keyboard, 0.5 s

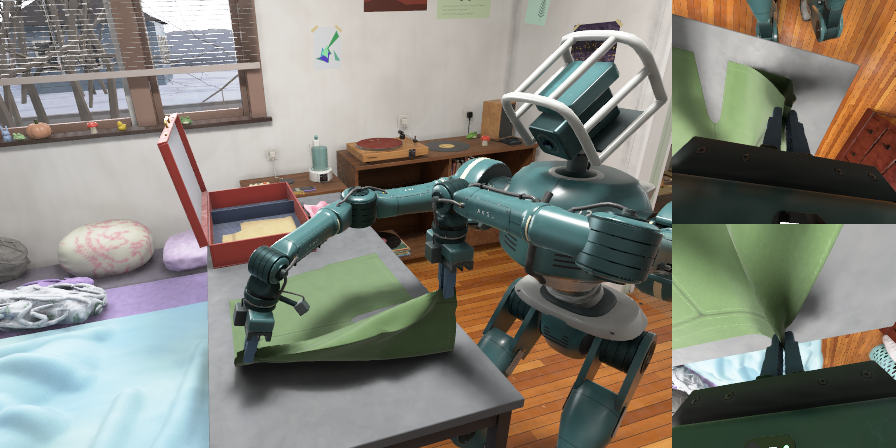R -209 595 705, -29 95 -8, 28 1 -96, 5. L 207 500 769, 0 100 -1, 27 -1 -96, 8. Base. Camera 666, -2 40 92, 100 5 0

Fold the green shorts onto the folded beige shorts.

R> a2 r8 w5 x5 L> a6 r30 w20 x4
